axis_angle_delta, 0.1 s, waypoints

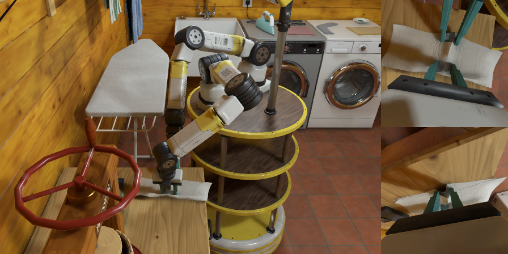R -2 505 18, -32 39 -87, -77 -63 0, 30. L -55 568 17, 21 -26 -94, -77 -63 0, 36. Camera -846 1279 986, 59 -61 -53, -72 -70 1

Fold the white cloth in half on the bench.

right position: 0.1 -0.1 -0.3; rotation: -0.97 -0.21 0.16 0.5; gripper: 2.4
left position: 0.0 -0.1 -0.2; rotation: 0.89 0.45 0.08 0.9; gripper: 3.0
